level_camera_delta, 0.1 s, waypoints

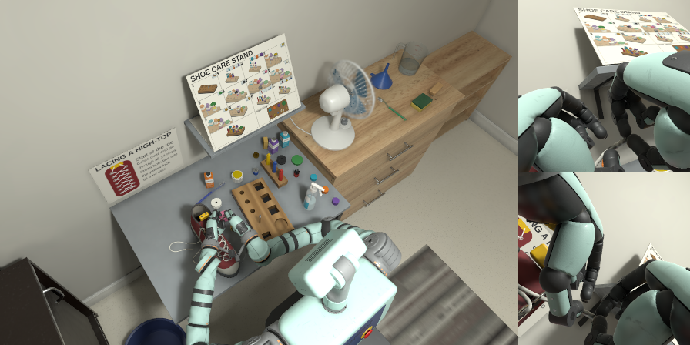R -82 1330 683, -47 52 71, -36 -85 38, 0, tips 15 32 90, 16 44 92, 6 37 57. L -100 1336 675, 38 53 76, 40 64 -65, 6, tips 15 -26 90, 15 -53 92, 6 -36 62. Base. Camera 1505, 2 83 55, 100 -3 0

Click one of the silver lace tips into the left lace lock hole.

R500500500t500501500i500498499m500500500 L502501502500501500499t500500500i500501500m500500500 B499500500
